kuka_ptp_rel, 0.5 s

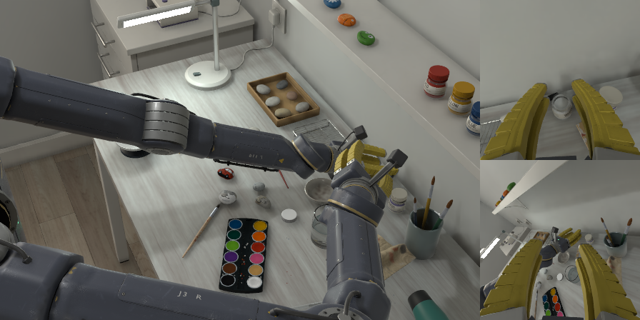R joints 84 40 -103 97 20 -12 -66, 741 -68 289, 62 70 -36, 40 -67 -63, 63. L joints 57 -2 -45 16 -43 -6 -93, 944 116 59, 92 -13 -38, -14 -99 0, 43. Camera 128 -846 1168, 30 68 -67, 91 -41 -1

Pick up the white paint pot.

R: GRIP(62.0)
L: PTP_REL {A1 0.08, A2 -0.21, A3 1.00, A4 -0.51, A5 -1.97, A6 0.51, A7 0.76}
L: GRIP(23.8)
